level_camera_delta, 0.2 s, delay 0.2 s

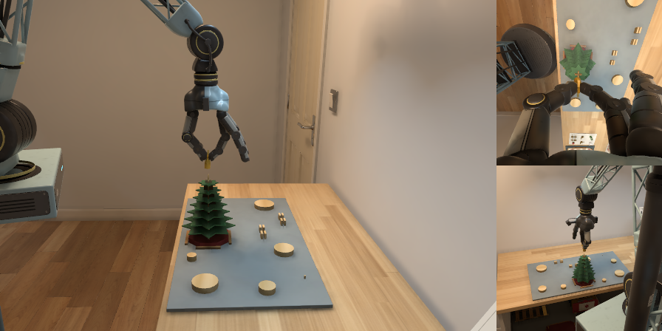R -98 268 1008, 3 100 1, 100 -3 7, 0, tips 0 -14 175, 30 97 176, 0 8 178, -30 95 177. Camera 529, 1 29 96, 100 -3 0

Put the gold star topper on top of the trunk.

R501518500501501495500t500507497i500500500m500489495r500500499
